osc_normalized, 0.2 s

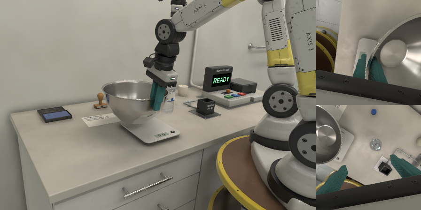R 500 -369 351, 0 0 -100, 0 -100 0, 110. L 527 -62 149, 14 -13 -98, 70 -69 19, 13. Camera 424 751 444, 11 -94 -34, -99 -14 7

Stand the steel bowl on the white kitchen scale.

[-0.002, -0.001, 0.001, 0.000, 0.000, 0.000, -1.00, -0.164, -0.119, -0.030, 0.005, 0.004, -0.001, 1.00]
